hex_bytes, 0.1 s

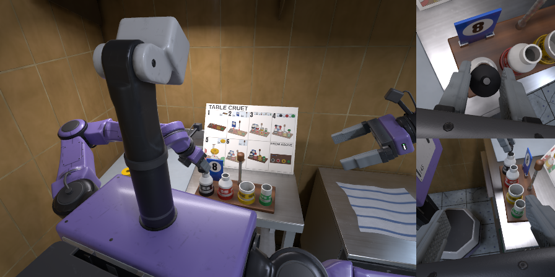R 321 307 475, -81 53 25, 24 -11 97, 94. L -36 498 691, 38 84 39, 70 0 -71, 37. Base. Camera 648, -2 48 87, 100 3 0

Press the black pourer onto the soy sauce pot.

8008008008008008000007F67FF84A800800800B66800800800
